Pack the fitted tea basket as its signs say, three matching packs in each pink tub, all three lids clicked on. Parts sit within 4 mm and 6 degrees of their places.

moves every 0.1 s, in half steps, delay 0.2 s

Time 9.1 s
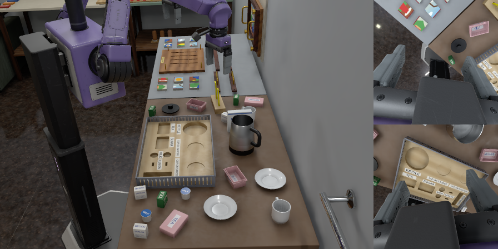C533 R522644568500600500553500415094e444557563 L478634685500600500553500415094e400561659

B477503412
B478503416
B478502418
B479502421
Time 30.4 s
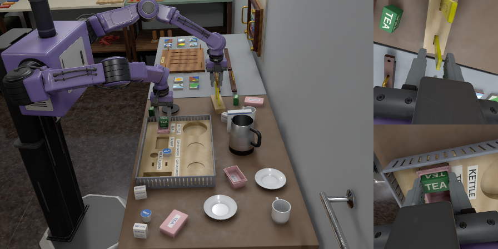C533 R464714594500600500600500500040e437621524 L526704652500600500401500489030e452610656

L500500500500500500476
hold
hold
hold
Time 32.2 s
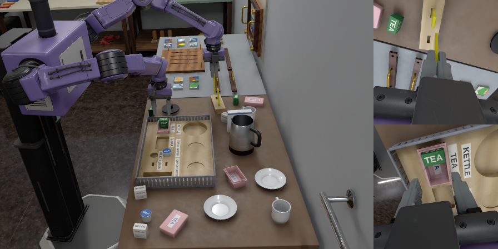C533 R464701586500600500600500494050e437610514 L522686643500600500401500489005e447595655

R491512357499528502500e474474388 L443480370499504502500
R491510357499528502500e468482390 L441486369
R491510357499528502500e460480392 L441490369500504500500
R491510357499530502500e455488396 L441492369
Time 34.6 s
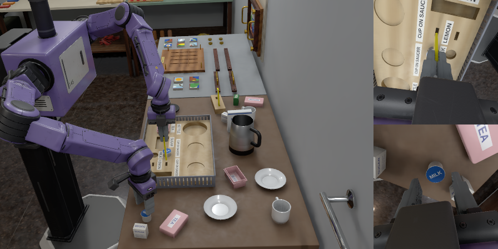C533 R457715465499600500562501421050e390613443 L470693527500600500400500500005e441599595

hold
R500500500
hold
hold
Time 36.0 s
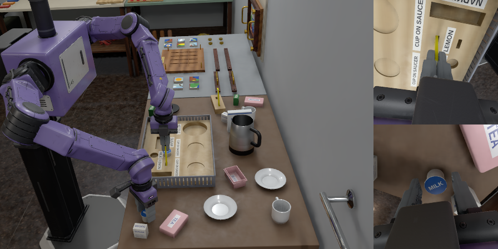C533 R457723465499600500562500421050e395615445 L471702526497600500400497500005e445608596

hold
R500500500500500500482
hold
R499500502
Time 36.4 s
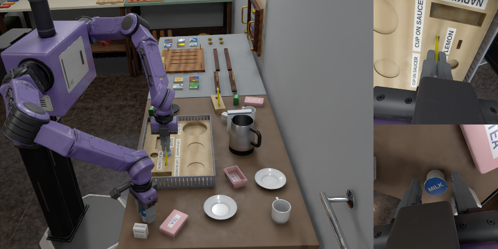C533 R457724465500600500562500421050e395615445 L471702526497600499400497500005e445609596

hold
hold
R500500500
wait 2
L500502500500500500522
hold
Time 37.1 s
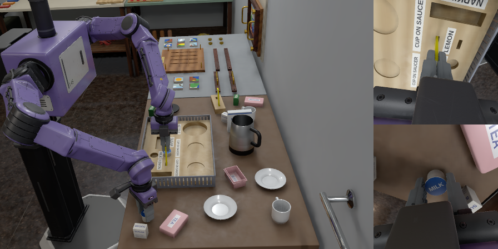C533 R457724465500600500562500421034e395615445 L471702526497600499400497500005e445609596

hold
hold
R500494500 L500492500
R500484500 L500482500
R500466504 L500462500
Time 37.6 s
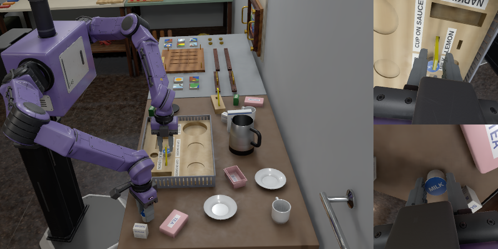C533 R457724465500600500562500421034e395615445 L471703526497600499400497500027e445609596

R500446512 L499442502
R501432529501502498500 L498434511500496500500
R500428551 L494440525500490500500
R498434576500504500500e505472508 L490458548500480500500
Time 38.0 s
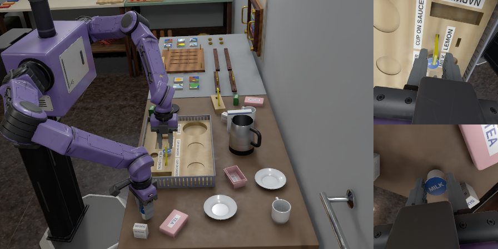C533 R457720465500600500562500421034e393614444 L471698526497600499400497500027e445606596

R498444599499506502500e523468516 L484476572500470500500
R501456618499508502500e543464529 L481492594502460501529
R501466629500508500500e558460540 L477504608502454501500
R500476635500508500500e569464549 L477512612502452501500
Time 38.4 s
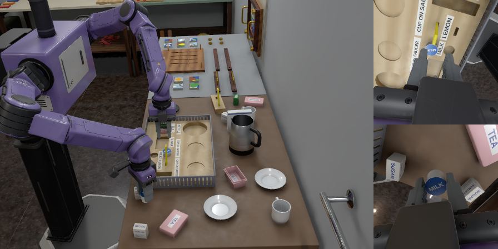C533 R456709475500600500560500420034e392609445 L470690532498600499400498492027e445596602

R499482637500508500500e574468556 L474518613500450500500
R501488638e578472564 L474522613500450500500
R501494638502506501500e581474575 L474524613500450500500
R501498638503508499500e580480581 L476526614502450501500
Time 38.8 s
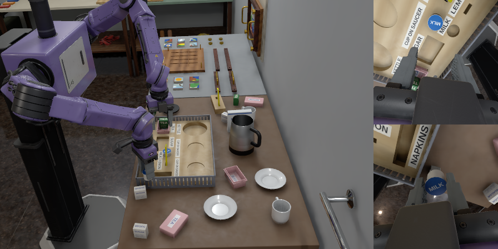C533 R457704494500600499557500418034e403603452 L467691547498600499405498469056e443586613

R501504638503508499500e577488589 L476528614503450499500e481464542
R501514634501508498500e574498591 L474528613503450499500e480468537
R500524624500506500500e570508593 L474528613503452499500e480470533
R500536605502506501500e560520583 L474530613502452501500
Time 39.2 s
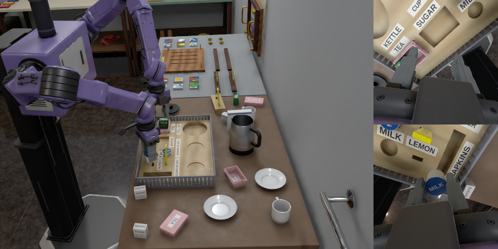C533 R457703519500600500553500415034e416599465 L463695568499600498420498441056e440579621

R501546580e549528567 L474530613502452501500
R501552549e535532547 L474530613502450501500
R501544526501502498500e521526527 L475530611502450501500
R500532507 L475530611503450499500
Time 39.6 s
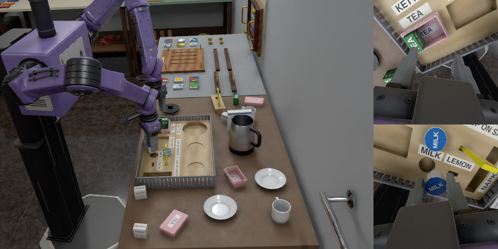C533 R457708537499600499550500413034e427601479 L458700587499600499439498421056e437574626

L475530611503452499500
L475528611503452499500
L475528611502452501500
L477528603500454500500
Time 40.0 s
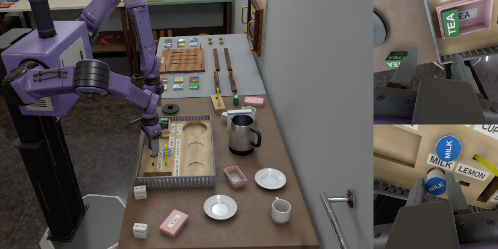C533 R457714541500600500549500413034e430605483 L454705605500600499464499407056e435572629

L480524591500460500500
L484518570503470499500
L489512549503478499500
L494508529
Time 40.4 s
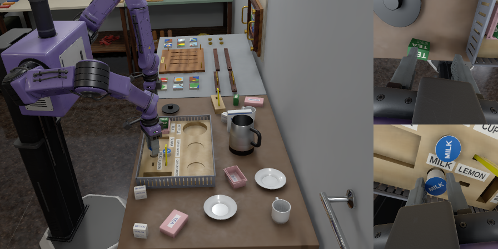C533 R457714541500600500549500413034e430605483 L451710622500600499489499401056e436573632

L496504514
L500502504500498500500
L499500502
hold
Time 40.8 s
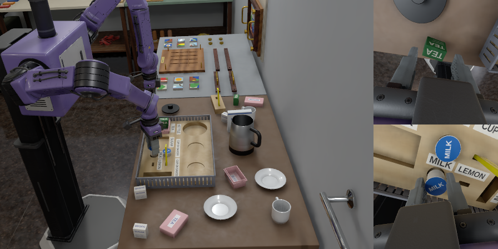C533 R457714541500600500549500413034e430605483 L449712629500600500499500400056e437574633

hold
R500508500 L498502499500504500500
R500516500500498500500 L498504499500510500500
R500524500 L498510499500518500500
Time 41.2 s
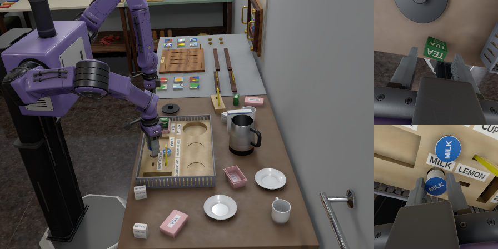C533 R457714541500600500549500413034e430605483 L449712629500600500499500400056e437574634

R500524500 L497516498500524500500
R498518499 L497526498500526500500
L497532498500524500500
R500502500 L497534498
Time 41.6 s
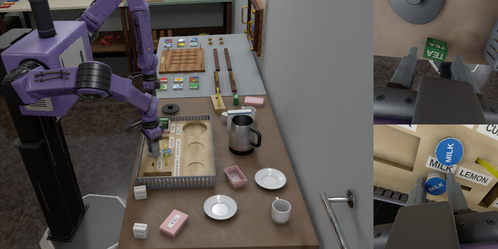C533 R457718541500600500550500413034e431607484 L449713629500600500489500401056e438575633

L498532499
L500522500
L499514502
hold
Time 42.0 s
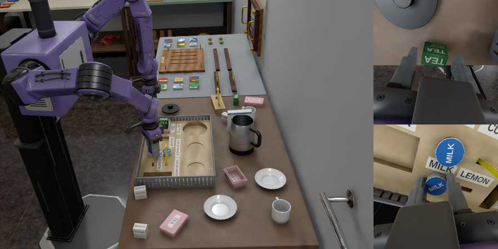C533 R457719541500600500550500413034e431607484 L448719628500600500481500402056e442579628

L500502500
hold
L500500500500500500482
hold
hold
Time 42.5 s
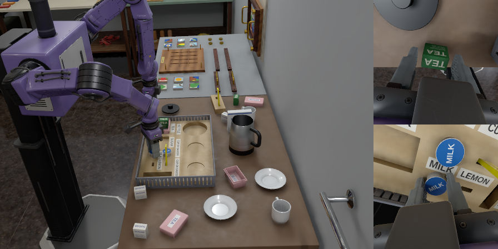C533 R457719541500600500550500413034e431607484 L448720628500600500481500402056e443581627

hold
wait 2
R500500500500500500510 L500488500
R500498500 L501474498500502500500
R500488500 L502456492500508500500
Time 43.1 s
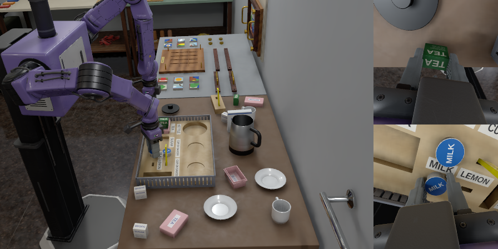C533 R457719541500600500550500413034e431607484 L448720629500600500481500402040e443581627

R500472500 L506444483500516500500
R501440498e483466482 L510440471500528500500
R501414494498498499500e474450477 L515444460500536500500
R509394485495496497500e466436475 L516454454500544500500
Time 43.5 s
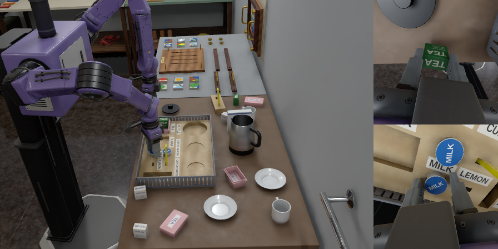C533 R457717541500600500550500413044e431606484 L449714628500600500477500403040e439576631

R516390474491492495500e462434475 L519460449500546500500
R525400462486488492500e464442478 L520466447500548500500
R533416450483484490474 L520470447500550500500e495498527
R541436436478480487500 L520474447500550500500e501502526
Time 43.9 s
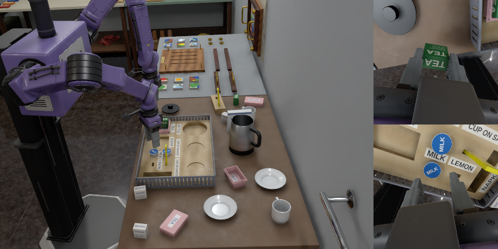C533 R458702539502600498552497414044e426597480 L451706621500600500456500410040e434570636

R548456424475476483500 L519476449500550500500e503508525
R556474415473472479500 L519478449500548500500e506510520
R562490409471470475500 L520480447500548500500
R565504404470468472500 L519480446498548499500
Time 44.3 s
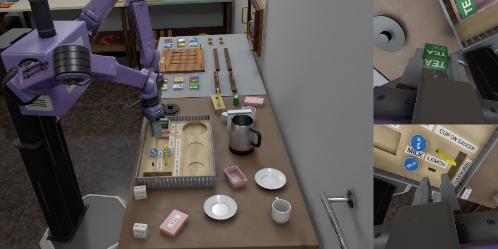C533 R463691531508599490558487420018e421590477 L454702613500600500436500423040e433570640

R567514405471468471500 L520482447498548499500
R567524405474468470500e492518472 L519484449498548499500
R567530408475468468500e494528468 L520486447500548500500
R566536407476470467500e494538464 L519488446500550500500
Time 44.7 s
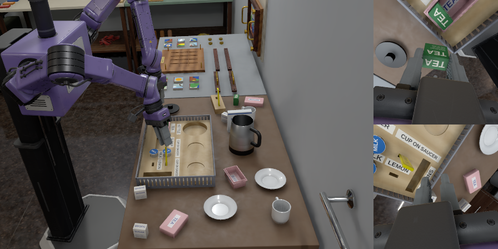C533 R475689514527593476568464436018e418589473 L458698603500600500415500447040e435572642

R567540408477468465500e493544461 L519492446500550500500
R567542408478468466500e491552457 L519496449500548500500
R565546411481468465500 L517504452500544500500
R564554413484468465500 L516516458500538500500
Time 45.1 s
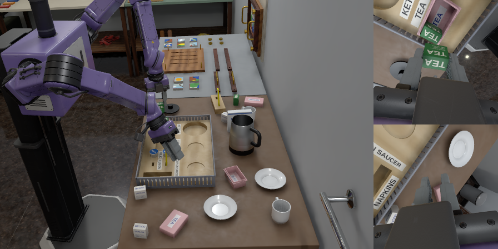C533 R486694499547583470570444455018e417595468 L461696595500600500404500472040e438575642

R561562418485470463500 L512528465500532500500
R552570429488474469500 L509532477498520499500
R540570445491478476500 L504530489
R523560465495486485500 L501520498
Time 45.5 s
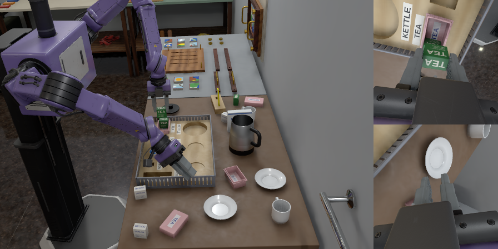C533 R495701486565571471565429472018e415605461 L463697588500600500400500493040e442580639

R510544483497492489500
R503526495 L499502502500500500500
hold
hold
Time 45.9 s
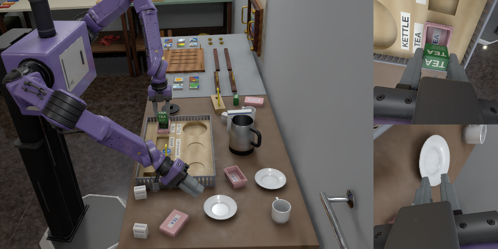C533 R502712477577560476557420483018e416616459 L464702586500600500400500500040e444583637

hold
hold
R503508499 L500506500
R507518500 L500514500
R511534497 L499522502502502501500
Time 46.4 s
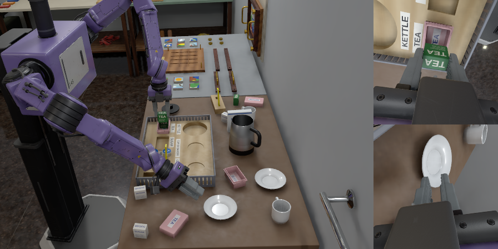C533 R502714477578558476556419483018e416617459 L464702586500600500400500500040e444583637

R513544498 L501528503
R514542497 L501534503e513522489
R514532497 L501536503e513524489
R516522496 L501538503e514524488
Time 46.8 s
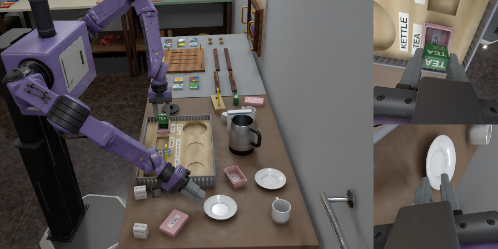C533 R504718476578558476556419483018e418620460 L464705586500600500400500500040e446584635

R516514496 L498538503e513522487
R512510496 L499534502
R507506497 L499526502
L500516500
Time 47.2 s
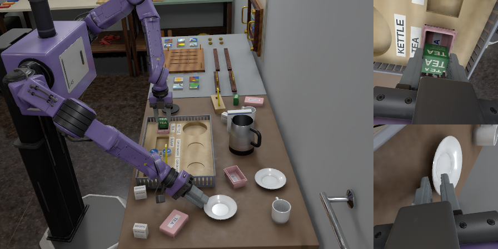C533 R506723476578558476556419483018e420624462 L464711587499600501400499501040e448588633

hold
hold
R500500500500500500482
hold
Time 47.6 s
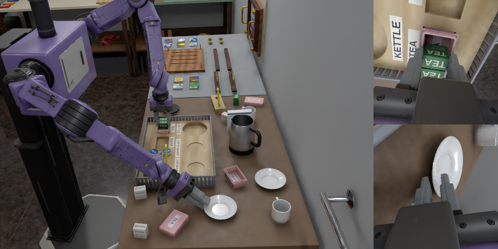C533 R507724475578558476556419483018e420625463 L464715587499600501400499501040e449591632

hold
hold
hold
hold
R499502502501500503500
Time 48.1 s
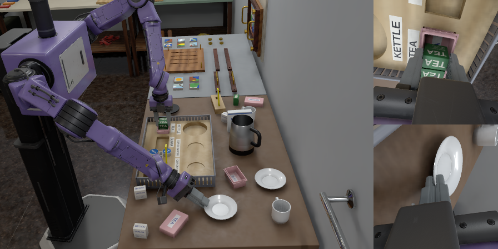C533 R507723475578558476556419483004e420625463 L464715587500600501400500501040e449591632

hold
hold
hold
R497492501 L500500500500500500510
R496476502 L500498500
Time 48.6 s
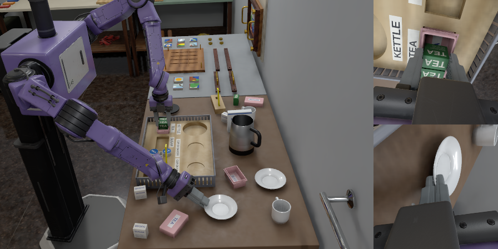C533 R507723475578558476555419483004e420625463 L464715587500600501400500501040e449591632

R495454509501502503500 L500488500
R495432520500506500500 L500472500
R486420543500514500500 L502444504500498500500
R476416567498522499500 L508422510500494500500
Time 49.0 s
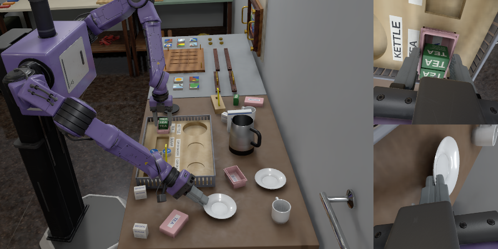C533 R507721476577559476557419483004e419622462 L464714587499600501400499501050e449590632

R467422590500528500500 L521410520500486500500
R459428606498534499500 L536412533500480500500e466460564
R455438618500536500500 L553430548500470500500e473476563
R453446624498538499500 L566450561500462500506e483490560
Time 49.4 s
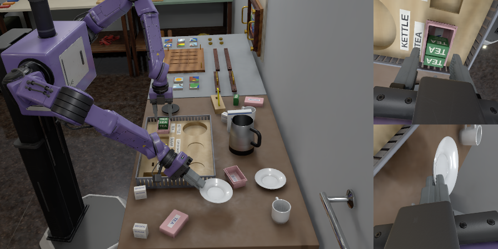C533 R504708484574559469555419477003e420614464 L465704588500600501400500498050e445584637

R451452627500540500500 L579474571500456500500
R450458629498540499500e553496602 L585488577500452500500
R449462631500540500500e551500617 L588498579500450500500
R448466632500540500500e545500627 L587500580500450500500
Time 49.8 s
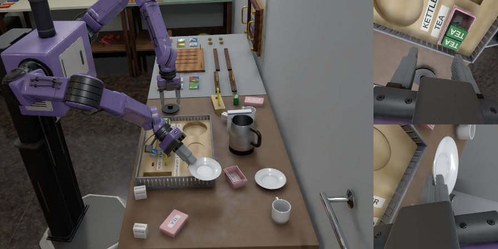C533 R496698503566559454548419466003e427610475 L475694597500600500402500479056e441581647

R447468634500542500500e536494641 L586500578500450500500
R444474635500542500500e527496649 L585502579501450498500
R444482635498542499500e515502654 L586502578501450498500
R446492631498540499500e503510654 L587502580501452498500
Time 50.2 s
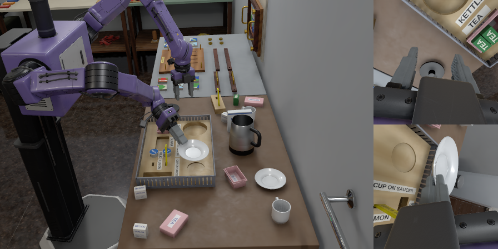C533 R489693522556559442541419457003e435610494 L488693608499600500410499456056e442584652

R449504623500538500500e494522646 L586502578500452500500
R455516613501534498500e487538626 L588500579500452500500
R461532596501528498500e489566596 L586500578501450498500
R467548578500522500500e488582574 L586500578501450498500
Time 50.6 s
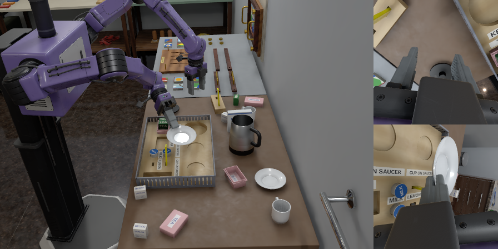C533 R479691546539559429528419449003e436611519 L503694622499600500429499430056e444589655

R476562556500516500500 L585500577501450498500
R483570539500512500500e486598531 L584502574501452498500
R491562523e489588514 L575502566501458498500
R494546510e494572499 L562502556501464498500
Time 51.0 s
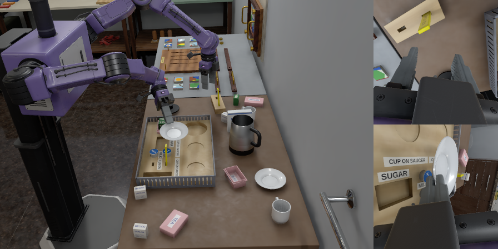C533 R474697560528559424521419445003e434622534 L518694635499600500451500413056e448597655

R499526502 L546500540500474500500
L531498526500484500500
L515498514501492498500
L506500506501496498500
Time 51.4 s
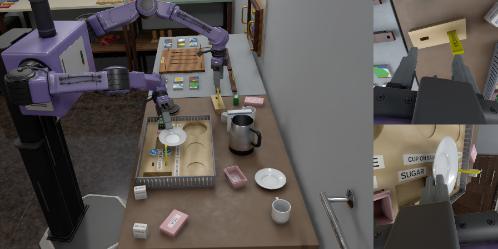C533 R473705563525559423519419444003e433634535 L528694644500600500470500405056e452606652

hold
L500500500
hold
hold
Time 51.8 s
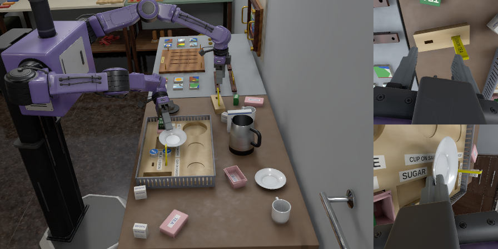C533 R473706563526559423519419444003e433635535 L531694647500600500475500403056e453609651

B504500501
B517500503
B533500505
B546500507
B549500508
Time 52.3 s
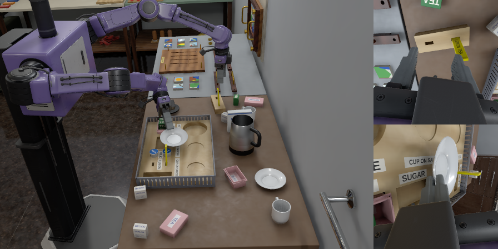C533 R475705563526558423519419445003e435635535 L533693647501600500476500403056e455609651

B542500507
B526500505
hold
hold
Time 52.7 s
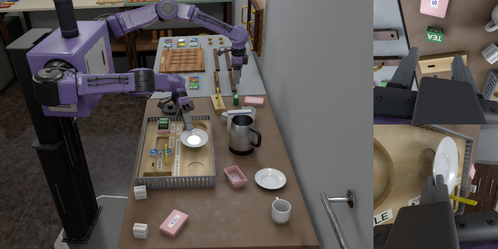C533 R496707562527559424521419445003e453635534 L552696647499600500478500403056e471609650

hold
hold
hold
hold
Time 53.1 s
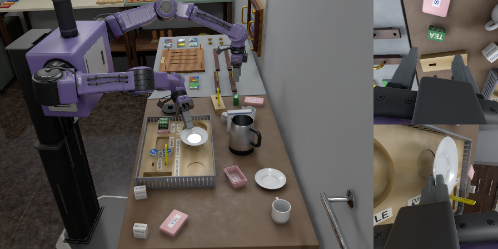C533 R494705563528559424520419445003e456635534 L550693648501600500478500402056e473608651

hold
hold
hold
hold
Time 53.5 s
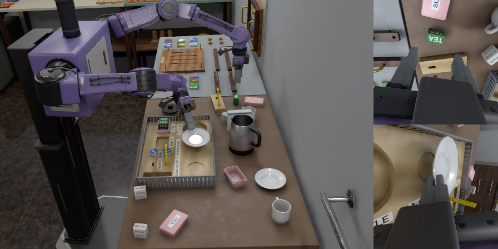C533 R495706562527559424520419445003e456635534 L551695648500600500478500403056e473609650

hold
hold
Re500510496
Re500520488
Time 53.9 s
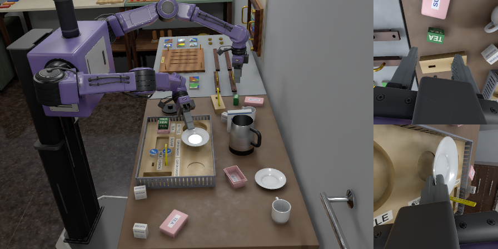C533 R495706562527559424520419445003e456635534 L551694648500600500478500403056e473609650

R499500497e500526484 L498500499
R500502488 L501510498
R497502477 L500524500
R495502469 L500548500
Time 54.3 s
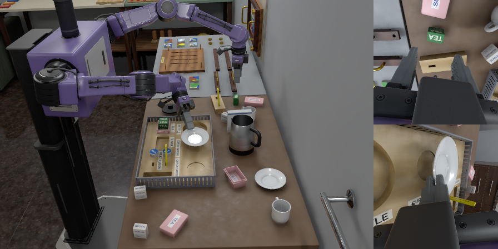C533 R495706562527559424520419445003e456637533 L551694648500600500478500403056e473609650

R495504469 L500566500
R500508488 L501576498
R503512511 L501574498
R504518528 L500558500
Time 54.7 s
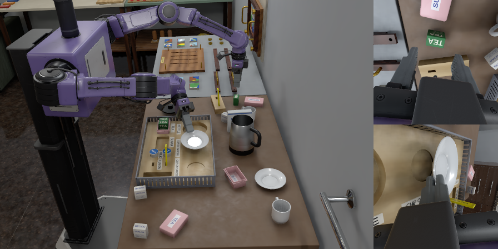C533 R494707558528559424520419445003e457637528 L551702648500600500478500403056e474613650

R503524530 L499540502
R502526520e484534523
R499526509e487534511 L501508498
hold
